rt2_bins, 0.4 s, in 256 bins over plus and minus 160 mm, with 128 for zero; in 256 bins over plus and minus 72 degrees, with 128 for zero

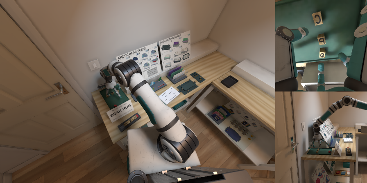R 616 337 874, 0 -4 -100, 81 -58 2, 99, tips 0 -58 147, 113 -37 129, 34 46 147, -34 47 147, -113 -36 129. Base. Camera 14 180 1703, 56 -8 -83, -13 -99 0

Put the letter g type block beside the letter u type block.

0 132 121 127 129 128 115 142 128 136 128 128 128 128 121 118 128 134 119 128 128 128 128 128 128 128
